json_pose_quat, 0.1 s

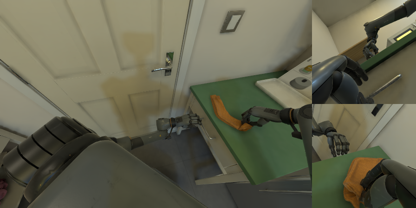R 579 -227 858, 1 2 -100, 40 91 2, 0, tips 16 42 121, 24 55 125, 6 53 123, -13 49 121. L 518 -20 739, 48 -77 -42, -23 35 -91, 37, tips 17 -20 123, 26 -73 124, 6 -73 124, -15 -73 121. Base. Camera 116 39 1337, 54 33 -78, 52 -86 0
{"right": {"position": [0.579, -0.227, 0.858], "rotation": [0.003, 0.206, 0.978, 0.011], "gripper": 0.000, "thumb": [0.016, 0.042, 0.121], "index": [0.024, 0.055, 0.125], "middle": [0.006, 0.053, 0.123], "ring": [-0.013, 0.049, 0.121]}, "left": {"position": [0.518, -0.020, 0.739], "rotation": [0.144, -0.235, 0.809, -0.520], "gripper": 0.037, "thumb": [0.017, -0.020, 0.123], "index": [0.026, -0.073, 0.124], "middle": [0.006, -0.073, 0.124], "ring": [-0.015, -0.073, 0.121]}, "base": [0.000, 0.000, 0.000]}

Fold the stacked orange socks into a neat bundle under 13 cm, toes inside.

{"right": {"position": [0.589, -0.209, 0.887], "rotation": [0.002, 0.217, 0.976, -0.003], "thumb": [0.020, 0.063, 0.112], "index": [0.023, 0.039, 0.118], "middle": [0.006, 0.048, 0.121], "ring": [-0.013, 0.050, 0.121]}, "left": {"position": [0.518, -0.019, 0.739], "ring": [-0.014, -0.073, 0.121]}}
